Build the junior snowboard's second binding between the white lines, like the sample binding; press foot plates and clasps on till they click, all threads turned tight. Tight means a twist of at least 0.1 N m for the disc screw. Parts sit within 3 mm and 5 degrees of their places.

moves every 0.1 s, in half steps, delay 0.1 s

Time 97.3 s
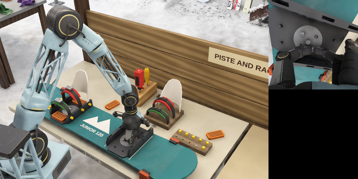C536 R482795550503600505542495591003t500484658i530609670m500510659r470608669e426626532

Rt500502499i500498501
Rt500502499i500501499
Rt500503499i500499500m500499500
Rm500499500
Ri500498501
R500502503
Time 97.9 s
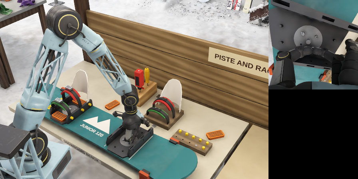C536 R482795550503600505542495591000t500485658i530608669m500507658r470608669e426625532

hold
R502504501
R502504501
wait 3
R500500500
hold
Rt500503499m500499500
hold
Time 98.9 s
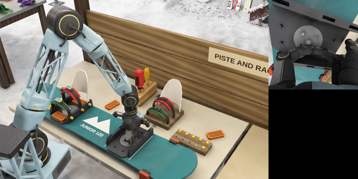C536 R482795550503600505542495591000t500485658i530608669m500507659r470608669e426626532

hold
Rt500502499i500502499m500499500r500502499
Rt500499499i500508495m500504501r500508495
Rt500496499i500514490m500509501r500514490
Rt500495500i500514489m500511502r500513490
Rm500511501r500510492
Rm500506501
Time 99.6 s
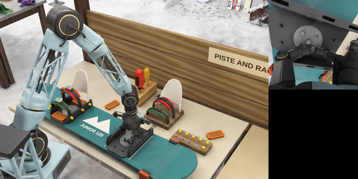C536 R482795550503600505542495591010t500482658i530621660m500515660r470621660e426626532

Ri500502498m500502500
hold
R500496500m500499500
R500490500
R498482503500506500500
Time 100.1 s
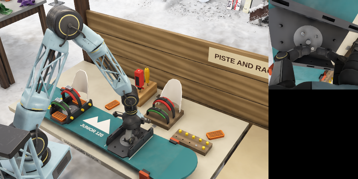C536 R482795550503600505542495591015t500480658i530624657m500518660r470625657e426626532

R492474507500514500500
R482472514500532500500
R473476522500552500500
R469482527500560500500
